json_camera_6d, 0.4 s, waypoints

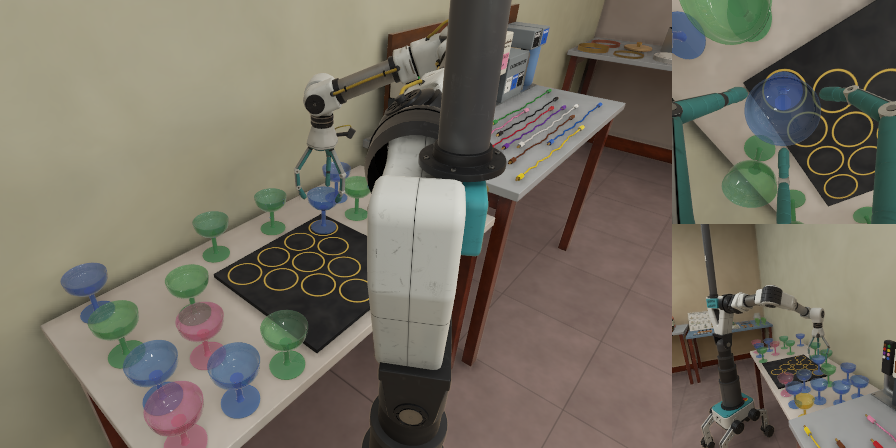R -37 -90 1306, 0 84 55, -22 54 -82, 96, tips 0 -55 199, 47 27 199, -48 27 200. Base. Camera 771, 0 -84 -55
{"arm": {"position": [-0.037, -0.090, 1.306], "rotation": [0.976, 0.120, -0.179, -0.216, 0.536, -0.816], "gripper": 0.096, "thumb": [0.000, -0.055, 0.199], "index": [0.047, 0.027, 0.199], "middle": [-0.048, 0.027, 0.200]}, "base": [0.000, 0.000, 0.000]}

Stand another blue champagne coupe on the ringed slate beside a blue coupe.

{"arm": {"position": [-0.064, -0.086, 1.242], "rotation": [0.976, 0.122, -0.179, -0.216, 0.538, -0.815], "gripper": 0.098, "thumb": [0.000, -0.056, 0.199], "index": [0.048, 0.028, 0.199], "middle": [-0.048, 0.028, 0.200]}, "base": [0.000, 0.000, 0.000]}
